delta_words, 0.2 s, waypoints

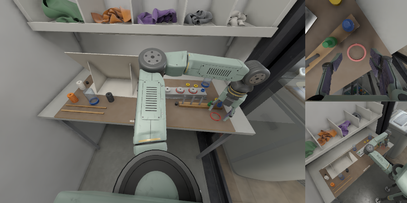R 359 455 320, 0 100 0, 71 0 -71, 70. Base. Head 5 49. Camera 1305, 0 75 66, 100 0 0

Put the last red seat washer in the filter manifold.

R down 18 near 2 cw 1 B500500500
